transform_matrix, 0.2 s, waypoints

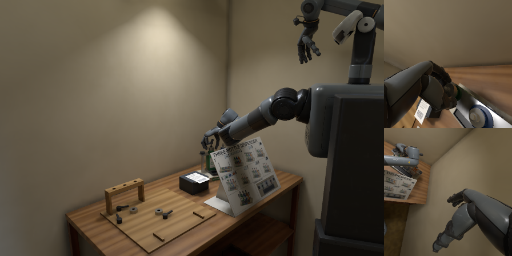R 387 118 691, -7 -39 -92, 89 39 -23, 96, tips 17 -13 122, 29 106 123, 6 107 125, -18 107 121. L 522 607 183, 0 0 -100, 23 -97 0, 41, tips 17 -18 123, 26 -75 125, 6 -75 124, -13 -40 66. Base. Camera -967 267 653, 93 29 -23, 29 -96 -1
right matrix: -0.449 0.891 -0.065 0.387 0.832 0.390 -0.394 0.118 -0.325 -0.231 -0.917 0.691; gripper: 0.096; thumb: 0.017 -0.013 0.122; index: 0.029 0.106 0.123; middle: 0.006 0.107 0.125; ring: -0.018 0.107 0.121
left matrix: 0.972 0.233 -0.003 0.522 0.233 -0.972 -0.002 0.607 -0.004 0.002 -1.000 0.183; gripper: 0.041; thumb: 0.017 -0.018 0.123; index: 0.026 -0.075 0.125; middle: 0.006 -0.075 0.124; ring: -0.013 -0.040 0.066
base: 0.000 0.000 0.000

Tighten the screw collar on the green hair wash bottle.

right matrix: -0.449 0.891 -0.066 0.387 0.833 0.390 -0.393 0.117 -0.324 -0.231 -0.917 0.691; index: 0.029 0.106 0.124
left matrix: 0.788 0.616 -0.010 0.522 0.616 -0.788 0.005 0.605 -0.005 -0.011 -1.000 0.184; thumb: 0.016 -0.018 0.123; index: 0.026 -0.075 0.124; ring: -0.013 -0.040 0.067
